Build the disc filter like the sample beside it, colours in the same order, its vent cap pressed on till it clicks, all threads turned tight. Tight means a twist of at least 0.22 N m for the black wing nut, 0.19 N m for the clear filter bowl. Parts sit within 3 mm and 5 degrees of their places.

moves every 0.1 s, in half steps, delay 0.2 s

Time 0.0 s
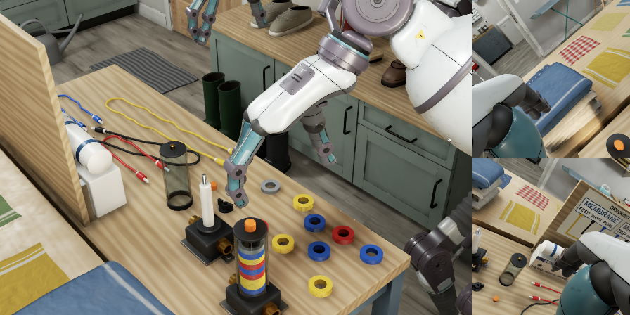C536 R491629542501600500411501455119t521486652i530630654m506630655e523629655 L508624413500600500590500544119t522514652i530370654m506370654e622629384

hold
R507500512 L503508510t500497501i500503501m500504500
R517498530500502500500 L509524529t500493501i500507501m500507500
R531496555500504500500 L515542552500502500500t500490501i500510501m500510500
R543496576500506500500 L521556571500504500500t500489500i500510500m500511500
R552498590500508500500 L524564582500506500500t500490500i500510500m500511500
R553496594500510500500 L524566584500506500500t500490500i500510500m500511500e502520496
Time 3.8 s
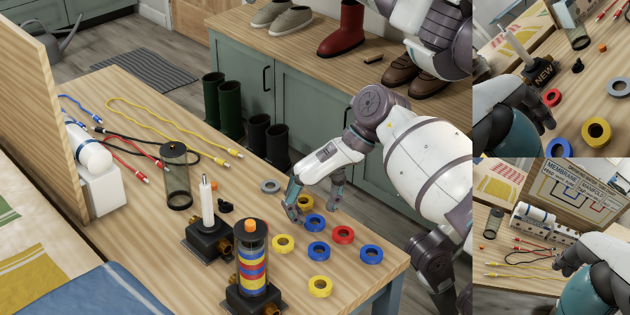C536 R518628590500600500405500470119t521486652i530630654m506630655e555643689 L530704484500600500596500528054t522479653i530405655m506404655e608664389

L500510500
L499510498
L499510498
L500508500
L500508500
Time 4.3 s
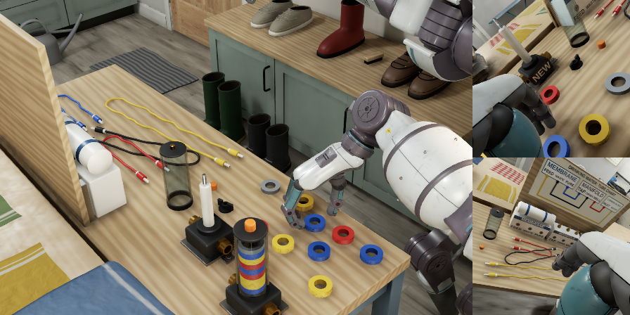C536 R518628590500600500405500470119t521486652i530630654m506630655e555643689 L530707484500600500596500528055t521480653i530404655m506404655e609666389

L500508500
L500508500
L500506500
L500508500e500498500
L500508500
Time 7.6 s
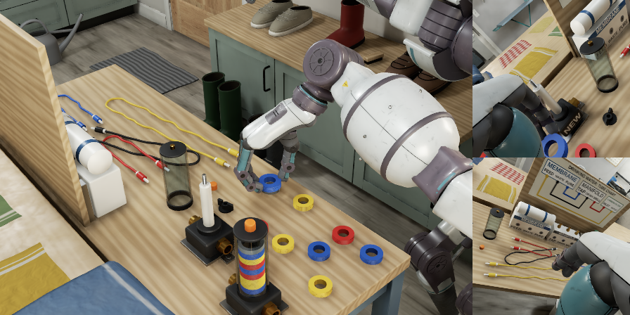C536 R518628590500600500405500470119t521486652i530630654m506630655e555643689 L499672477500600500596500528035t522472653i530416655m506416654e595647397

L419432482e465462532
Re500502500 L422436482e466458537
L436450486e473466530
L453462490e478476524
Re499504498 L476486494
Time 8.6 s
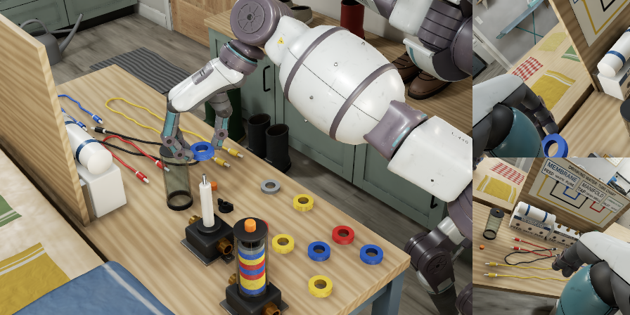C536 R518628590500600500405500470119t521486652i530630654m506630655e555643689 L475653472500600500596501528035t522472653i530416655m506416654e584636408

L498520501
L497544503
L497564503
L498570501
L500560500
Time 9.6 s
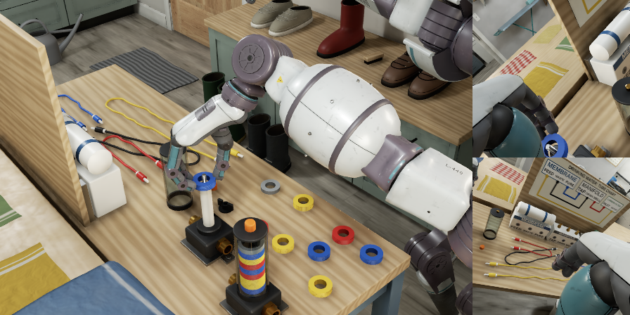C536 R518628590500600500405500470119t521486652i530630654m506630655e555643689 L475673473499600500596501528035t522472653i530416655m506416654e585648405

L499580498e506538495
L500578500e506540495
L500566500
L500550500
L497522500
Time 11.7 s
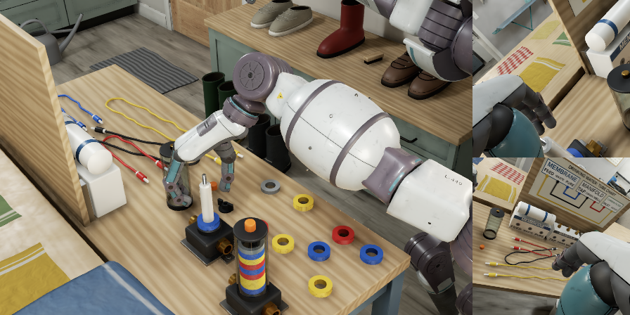C536 R518628590500600500405500470119t521486652i530630654m506630655e556642689 L475671473499600500596501528065t521486653i530400655m506400655e585646406

L560446534t500499500
L577490542
L587530547e519510482
L588554549e517518483
L585556549e514522486
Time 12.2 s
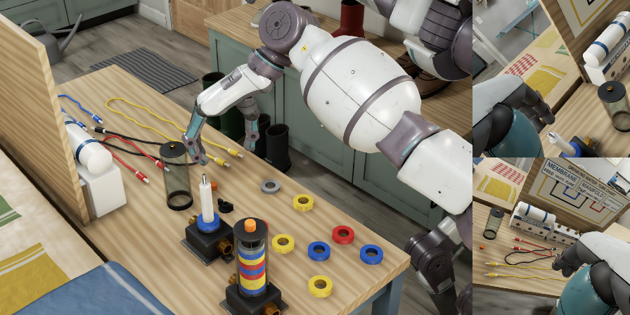C536 R518628590500600500405500470119t521486652i530630654m506630655e555643689 L493663483499600499596502528071t521488653i530396655m506396655e588641403

L585558549e511524488
L587560550e506526492
L584564547e503530495
L579570544e498532501
L564584535e498540501
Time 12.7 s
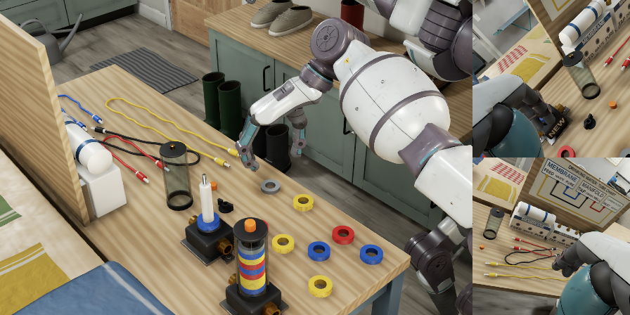C536 R518628590500600500405500470119t521486652i530630654m506630655e555643689 L514677494498600499596502528071t521488653i530396655m506396655e591648400

L547590528e498548501
L527582517e500546500
L512562508e503534497
L504532502
L503512500
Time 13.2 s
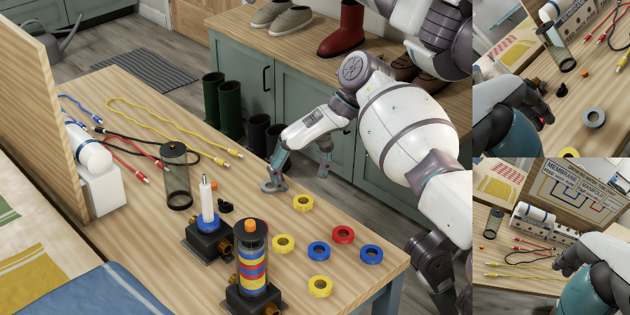C536 R518628590500600500405500470119t521486652i530630654m506630655e555643689 L525697501499600499596501528071t521488653i530396655m506396655e591658400

hold
hold
L499518498t500498500m500502500
L499538498t500495500i500504500m500505500
L499546498t500492500i500507500m500509500
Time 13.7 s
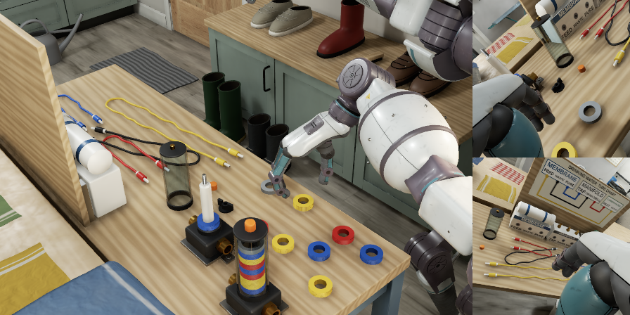C536 R518628590500600500405500470119t521486652i530630654m506630655e555643689 L525700501500600500596501528071t521487653i530396655m506396655e591660400

L500542500t500490500i500510500m500511500
L500530500t500490500i500511500m500511500
L500516500t500490500i500511500m500511500
Lt500490500i500511500m500511500
Lt500490500m500506500
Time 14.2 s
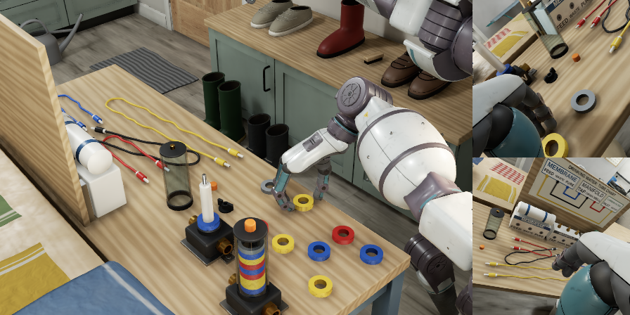C536 R518628590500600500405500470119t521486652i530630654m506630655e555643689 L525709500500600500596500528044t521475654i530410655m506411655e592666400

Lt500500499i500504499m500501499
Lt501497499i500503499m500501499
L500504500t501493498i500505498m500503499
Lt501490498i500506498m500503499
L500498500
L499478498t501490498i499506499m500503499e497480500
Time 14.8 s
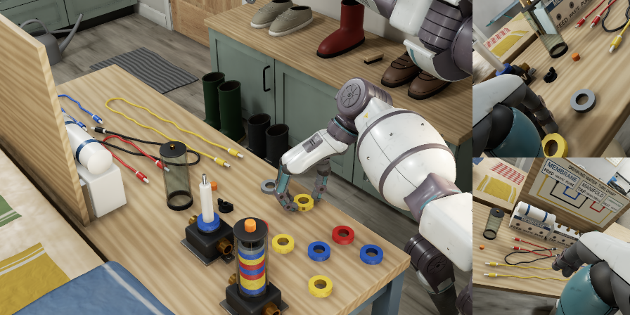C536 R518628590500600500405500470119t521486652i530630654m506630655e555643689 L525709501500600500596500528036t521472653i530416654m506416654e592666400

L495452497e497466497
L482426491e496454498
L466410481e496448501
L451410473e499450498
L439414465e500452500
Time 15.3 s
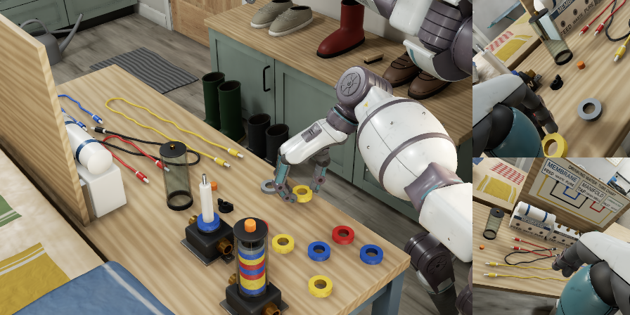C536 R518628590500600500405500470119t521486652i530630654m506630655e555643689 L522698499499600500596501528035t521471653i530416655m505416654e591657400

L430422460
L426428458
L423434458
L421434456e491466511
L420438455e489468512
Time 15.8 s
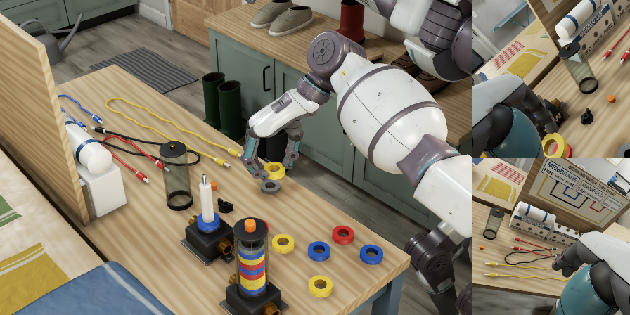C536 R518628590500600500405500470119t521486652i530630654m506630655e555643689 L503674488500600500596500528035t521471653i530416655m505416654e590647401

L419438453e486470514
Re501500502 L420442455e481472518
L423444455e481472521
Re505496503 L436454465e484476521
L455472475
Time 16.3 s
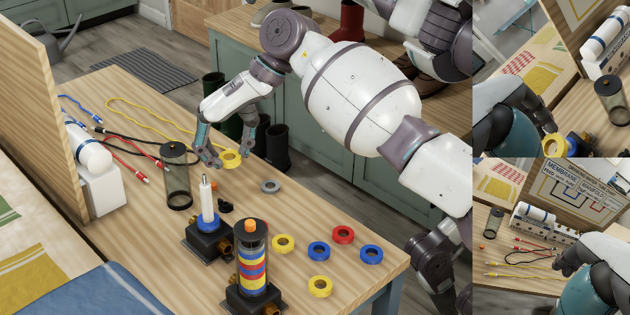C536 R518628590500600500405500470119t521486652i530630654m506630655e555643688 L481658476500600500596500528035t521471653i530416655m505416654e586639406

L476482487
Lt500491498i500507498
hold
L500500500
L500504500
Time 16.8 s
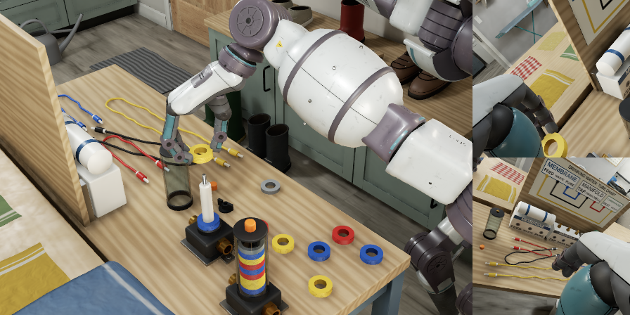C536 R518628590500600500405500470119t521486652i530630654m506630655e555643689 L475654472500600500596500528035t521472653i530416655m505416654e584637408

L501524502
L504548502
L503564500
L500566500e505532491
L500554500e505520493
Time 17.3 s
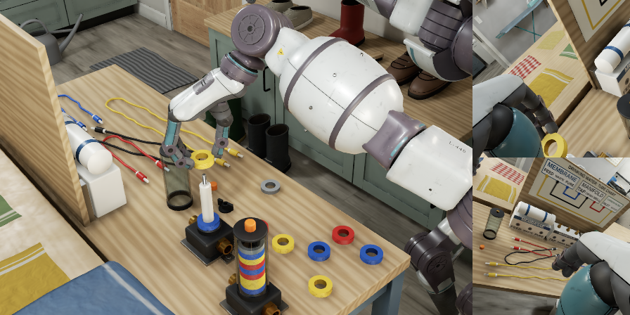C536 R518628590500600500405500470119t521486652i530630654m506630655e555643689 L475661473499600499596501528035t521472653i530416654m505416654e584642407

L500540500
L500540500
L500556500
L499572498
L499584498e506540492
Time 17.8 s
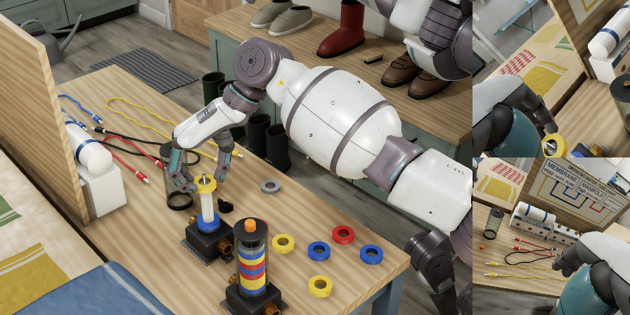C536 R518628590500600500405500470119t521486652i530630654m506630655e556643689 L475674473499600499596501528035t521472653i530416654m505416654e585649405

L500574500
L500552500
L500526500
hold
hold
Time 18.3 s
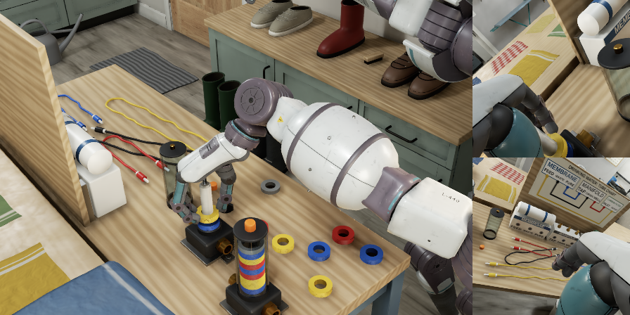C536 R518628590500600500405500470119t521486652i530630654m506630655e555643689 L475692473499600500596501528035t521472653i530416654m505417654e587657404

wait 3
L500500500t500492499i500505499
Lt500497500i500502500m500501500
L500498500t500501500i500499500m500499500
hold
L500494500t500501500i500499500m500499500
L500486500i500499500m500499500
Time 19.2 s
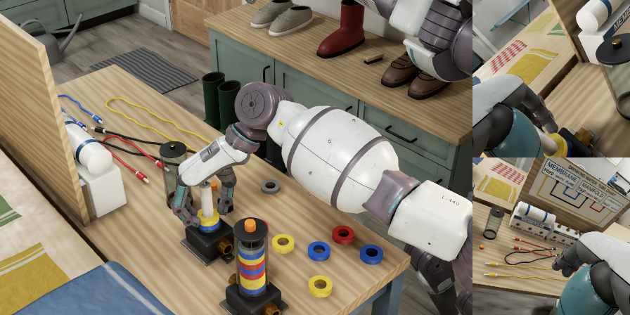C536 R518628590500600500405500470119t521486652i530630654m506630655e555643689 L475692473499600500596501528038t520474653i530415654m505416654e587657404

L500468500t500503500i500497500m500497500
L500452500t501506500i500492500m500492500
L500428500t501509500i500489500m500488500e495456507
L503408500t501511500i500488500m500487500e494444508
L513396500500500500500t500510500i500489500m500488500e498444504
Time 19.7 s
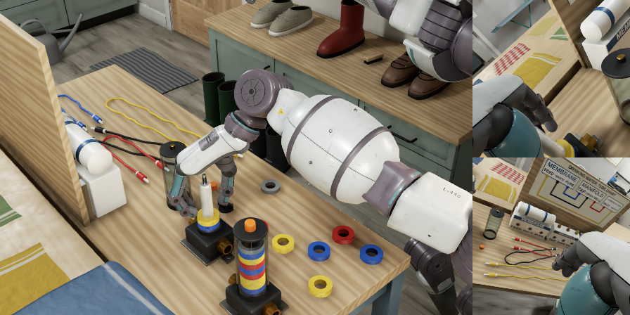C536 R518628590500600500405500470119t521486652i530630654m506630655e555643689 L475682473499600500596501528051t521479653i530407655m505408654e586652404

L528410500t500506500e506456498
L556430495t500502500e527464480
L584466492e544482465
L600502489e556504455
L602526490e561520451
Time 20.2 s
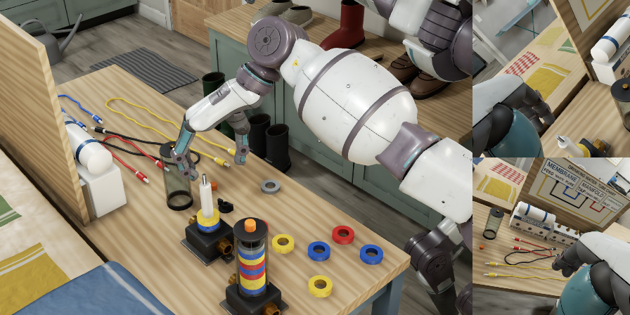C536 R518628590500600500405500470119t521486652i530630654m506630655e555643689 L486662472499600499596501528071t521488653i530397655m505396654e591641401

L592552491m501500500e559530455
L579568491e554536462
L560580494e547542469
L543596495e534550479
L521602498e524554485
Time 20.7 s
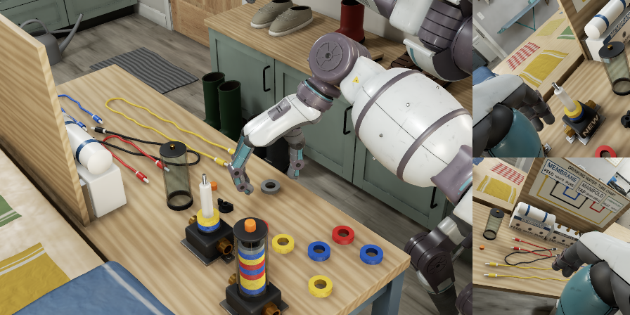C536 R518628590500600500405500470119t521486652i530630654m506630655e555643689 L510677470499600500596501528071t521488653i530397655m506396654e606649390

L507598499e515550493
L501582502e507542499
L500556500e504526502
L500530500
hold
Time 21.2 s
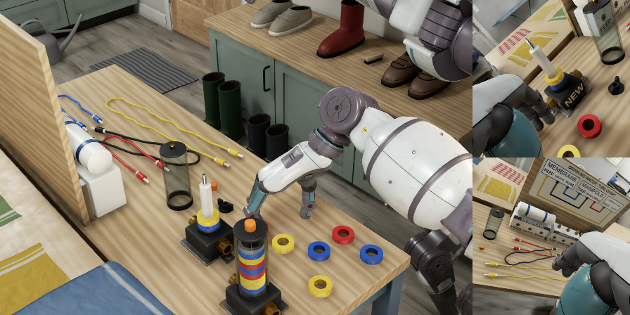C536 R518628590500600500405500470119t521486652i530630654m506630655e555643689 L512697469500600500596500528071t521488653i530396655m506396654e610661387

L500500500
hold
L500504500t500498500i500502500m500502500
L500520500t500494500i500505500m500505500
L498538501t500491500i500509500m500508500
L498546501t500489500i500510500m500510500
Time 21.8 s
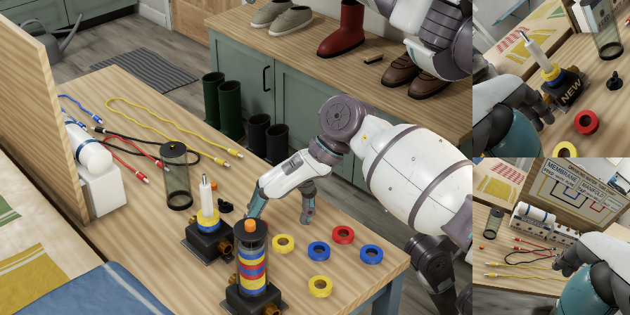C536 R518628590500600500405500470119t521486652i530630654m506630655e555643689 L512700469500600500596500528068t521486653i530398655m506398654e611663387

L498544501t500489500i500511500m500511500
L500528500t500490500i500511500m500511500
L500516500t500491500i500511500m500511500
Lt500491500i500505500m500505500
L501504502t500501500i500501500m499500500
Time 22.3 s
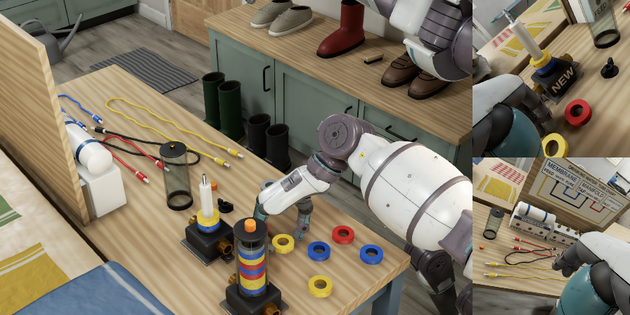C536 R518628590500600500405500470119t521486652i530630654m506630655e555643689 L512709469500600500596500528037t521472653i530414655m506414655e611668388

Lt501498499i500503499m500500499
Lt501495499i500506499m500502499
L500504500t501492498i500507498m500503499
hold
L500500500t501490498i499507498m500504499e500490497
L500480500500502500500t501491499
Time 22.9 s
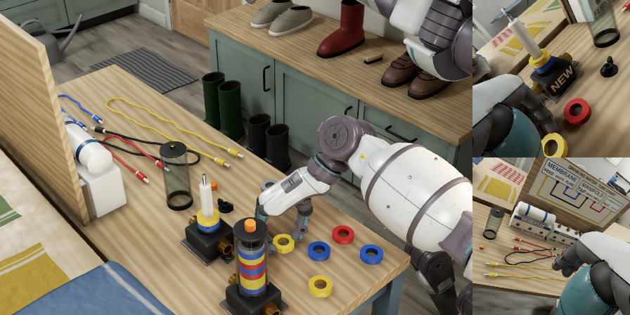C536 R518628590500600500405500470119t521486652i530630654m506630655e555643689 L512709470500600500596500528036t521471653i530416655m506415654e611668388

L497452500500504500500t501492499i500506499
L493420501500508500500t501493499i500505499m500502500
L484402503500512500500e487450503
L471396503500516500500e481444508
L457398505500518500500e472446516
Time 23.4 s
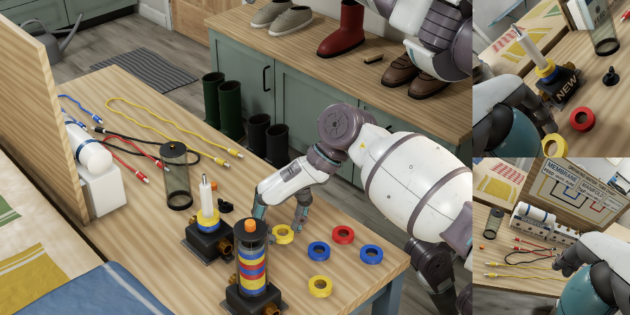C536 R518628590500600500405500470119t521486652i530630654m506630655e555643689 L511697470500600500597500524036t521472653i530416654m506415654e610660388

L446404504500518500500
L437410506500518500500t501492499
L427418506500518500500t501491498i500506499
L420422507500518500500t501490498m501503499
L417428507500516500500e450460540
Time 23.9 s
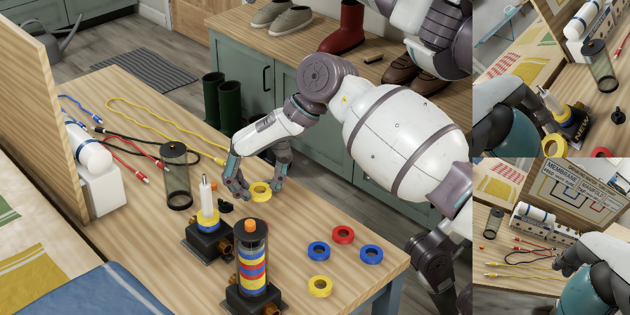C536 R518628590500600500405500470119t521486652i530630654m506630655e555643689 L495669471500600500600500506036t521472653i530416654m505415655e600648394

L420436507500514503500
L434452506500510503500m500503499
L451474504501506502500
L473490502
hold
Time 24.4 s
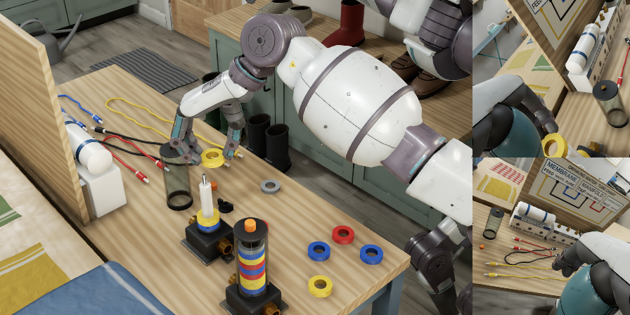C536 R518628590500600500405500470119t521486652i530630654m506630655e555643689 L478655473501600500600499495035t521471653i530416655m506415655e587640404

L502500499498500501500
L502500499
hold
hold
hold
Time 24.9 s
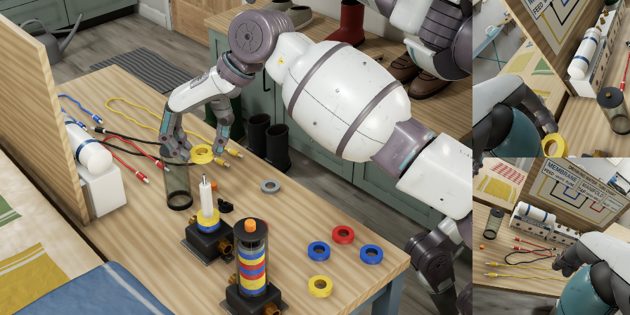C536 R518628590500600500405500470119t521486652i530630654m506630655e556643689 L475654473500600500600500494035t521471653i530416655m506415655e587640405

L500522500
L500544497
L500562497e508530488
L499566498e511528488
L499556498e506528492
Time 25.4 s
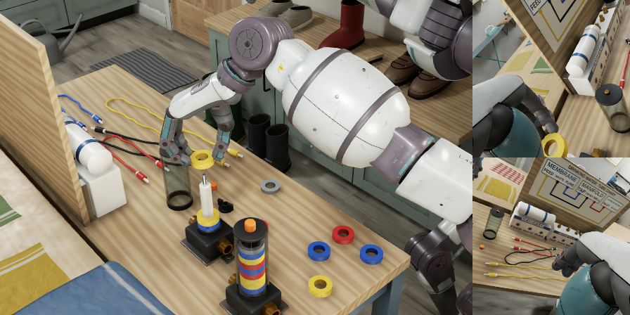C536 R518628590500600500405500470119t521486652i530630654m506630655e555643689 L475660473500600500600500494035t521471653i530416655m506415655e588644403

L500536500
L501540502
L498542501
L500562500
L499576498e509538492
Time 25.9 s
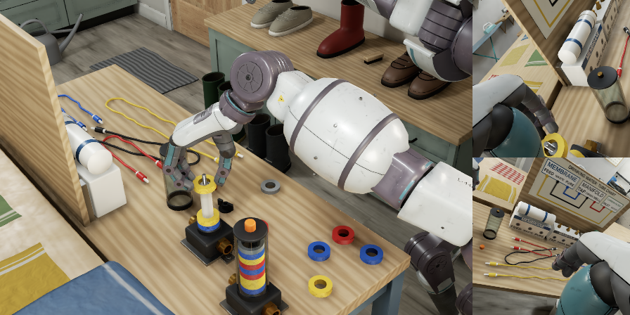C536 R518628590500600500405500470119t521486652i530630654m506630655e555643689 L475673473500600500600500494035t521471653i530416655m506415655e589651402

L499568498e508530494
L500550500
L500524500
hold
hold
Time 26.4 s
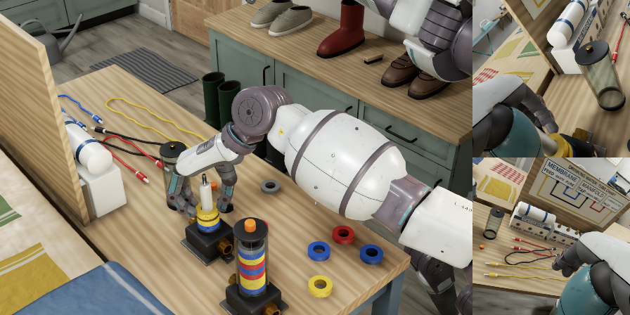C536 R518628590500600500405500470119t521486652i530630654m506630655e555643689 L475689473500600500600500494035t522472653i530416655m506416654e590658401

L499504498
Lt500493499i499505499
L499502498t500498500i500502500m500501500
L499500498t500501500i500499500m500499500
hold
L500500500i500499500m500499500
L500494500t500501500i500499500m500498500
L500486500t500503500i500497500m500496500
L500470500500502500500t500507500i500491500m500492500
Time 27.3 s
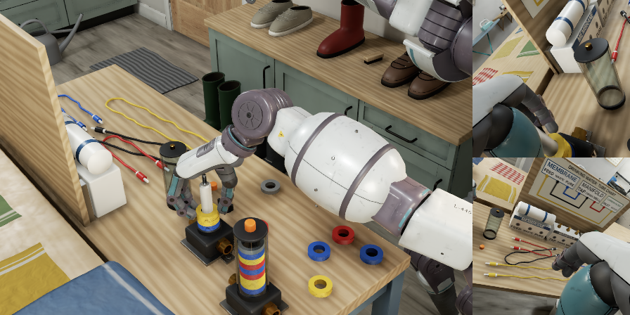C536 R518628590500600500405500470119t521486652i530630654m506630655e555643689 L475689473500600500600500494039t522473653i530414655m506415654e590658401

L500452500t500509500i500489500m500490500
L500426500500504500500t500511500i500488500m500488500e494460505
L504410502500508500500t500510500i500490500m500489500e498450504
L513400503500510500500t500506500e500450503
L525406502500508500500t500502500e506456498
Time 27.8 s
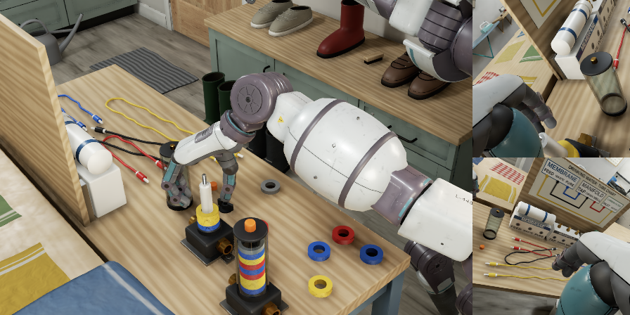C536 R518628590500600500405500470119t521486652i530630654m506630655e555643689 L475676473500600500600500492063t521484653i530401655m506401655e589650402

L554440502500508500500e527474480
L582472501500510500500
L597510500500512500500
L597534500500512500500
L595544501500510497500
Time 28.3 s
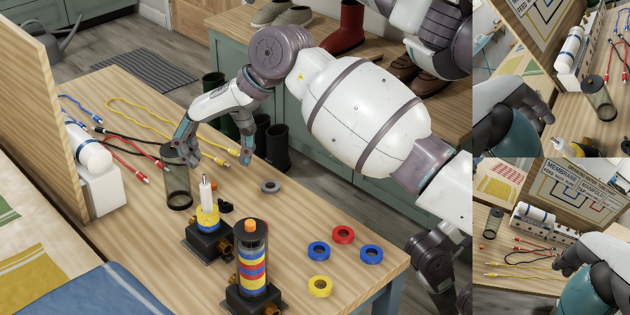C536 R518628590500600500405500470119t521486652i530630654m506630655e556643689 L491660473499600499598501481071t521488653i530397655m506396654e598646395

L596546503500510497500e569524458
L596546503500512497500
L596546503500512497500
L596546503502512499500
L593548502502510499500e574524469
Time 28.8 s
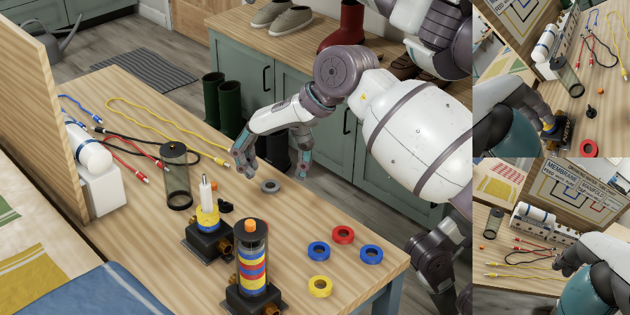C536 R518628590500600500405500470119t521486652i530630654m506630655e556643689 L517672474499600499596501472071t521488653i530397655m506396654e616653385

L591554502500510497500e573522472
L583562503502510496500e572528476
L567574501500508497500e563538481
L550582500500508497500e552538487
L528574500e536532493
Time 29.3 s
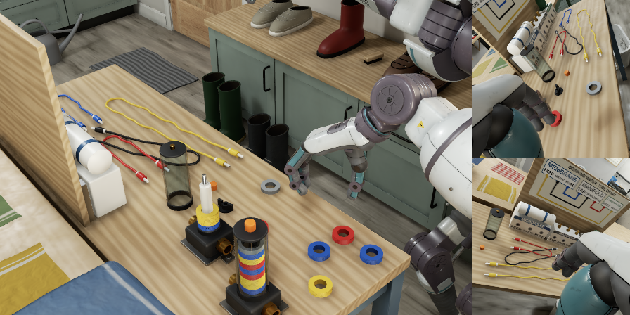C536 R518628590500600500405500470119t521486652i530630654m506630655e555643689 L540687474499600499593501463071t521488653i530397655m506396654e635661378

L511554501502504499500
L503530500
hold
hold
hold
